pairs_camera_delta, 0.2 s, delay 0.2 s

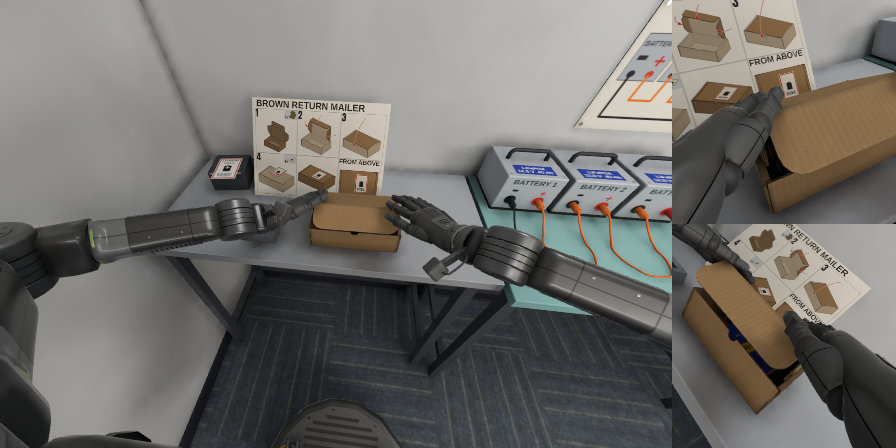R 163 41 573, -17 42 89, -36 -87 34, 29, tips 55 104 74, 26 141 100, 4 154 102, -18 144 98, -40 124 84. L -45 8 650, 58 54 61, -22 83 -52, 29, tips 55 -104 74, 27 -144 97, 4 -153 102, -18 -145 98, -40 -123 85. Base. Camera 562, 0 -68 -73

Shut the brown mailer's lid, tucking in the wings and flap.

R: position x=-69 y=+34 z=-15 rotation rx=+3.1 ry=-5.5 rz=-7.8 grip=+1 thumb thumb_x=+0 thumb_y=+0 thumb_z=+0 index index_x=+0 index_y=+2 index_z=-3 middle middle_x=+0 middle_y=+0 middle_z=+0 ring ring_x=+0 ring_y=+0 ring_z=+0 little little_x=+0 little_y=+1 little_z=-1 | L: position x=+0 y=+0 z=+0 grip=+1 thumb thumb_x=+0 thumb_y=+0 thumb_z=+0 index index_x=+0 index_y=+1 index_z=+1 middle middle_x=+0 middle_y=+0 middle_z=+0 ring ring_x=+0 ring_y=+0 ring_z=+0 little little_x=+0 little_y=+1 little_z=+0 | base forward=+0 left=+0 turn_left=+0.0
